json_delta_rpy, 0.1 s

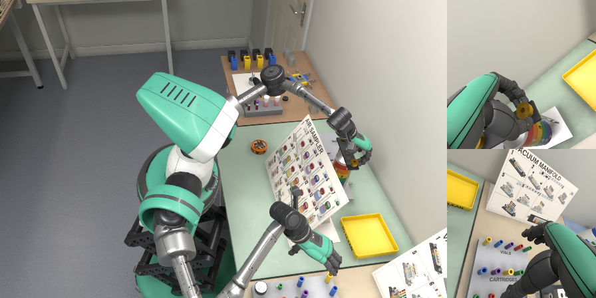R 475 -213 248, 0 0 -100, 100 0 0, 96, tips 15 -12 123, 21 106 124, 4 106 125, -13 107 122, -28 104 102. L 594 215 223, -1 0 -100, -96 -29 1, 22, tips 16 -28 124, 23 -65 125, 7 -65 125, -10 -43 56, -22 -42 51. Base. Camera 336 -745 1188, -16 67 -72, 97 25 2

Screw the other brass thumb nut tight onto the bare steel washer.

{"left": {"position": {"x": 0.0, "y": -0.5, "z": 0.4}, "rotation": {"roll": -0.1, "pitch": -0.1, "yaw": -11.1}, "grip": 0.07}}
